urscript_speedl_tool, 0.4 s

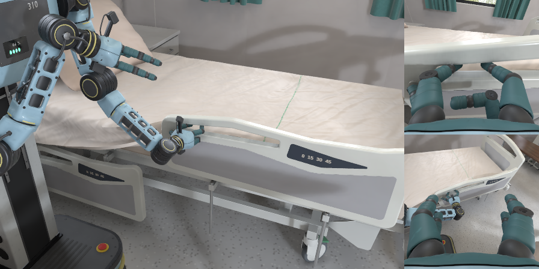R -160 352 936, 65 53 54, 68 -10 -73, 112, tips 19 -66 131, 19 66 131, -19 66 131, -19 -66 131. L -20 727 1248, 46 15 88, 89 -9 -45, 30, tips 19 23 131, 19 -23 131, -19 -98 110, -19 -21 84. Camera 1401, 0 51 86, 100 -1 0

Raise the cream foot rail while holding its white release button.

speedl(in_tool([0.002, 0.001, -0.002, 0.00, 0.00, 0.00]), a=5) # right
rq_move(0) # right
set_thumb([0.000, 0.000, 0.000]) # right
set_index([0.000, 0.000, 0.000]) # right
set_middle([0.000, 0.000, 0.000]) # right
set_ring([0.000, 0.000, 0.000]) # right
speedl(in_tool([0.004, -0.002, -0.002, 0.00, 0.00, 0.00]), a=5) # left
rq_move(192) # left
set_thumb([0.000, 0.000, 0.000]) # left
set_index([0.000, 0.000, 0.000]) # left
set_middle([0.000, 0.000, 0.000]) # left
set_ring([0.000, 0.000, 0.000]) # left
